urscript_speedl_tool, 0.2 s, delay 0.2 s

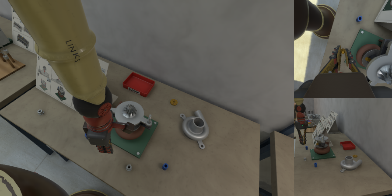R -97 546 205, -1 100 0, 6 0 100, 13. Base. Camera 672, 7 78 63, 100 -9 0

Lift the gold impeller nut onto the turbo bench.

speedl(in_tool([0.003, -0.017, 0.148, -0.01, 0.00, 0.39]), a=5)
rq_move(255)
set_base([0.000, 0.000, 0.00])
